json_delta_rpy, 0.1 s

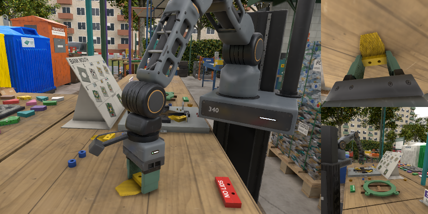R 537 -96 15, 1 0 -100, -40 -92 -1, 55. Base. Camera 884 152 302, -83 -49 -26, -52 85 3

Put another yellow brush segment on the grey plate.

{"arm": {"position": {"x": -0.5, "y": 0.1, "z": 3.9}, "grip": 0.49}}
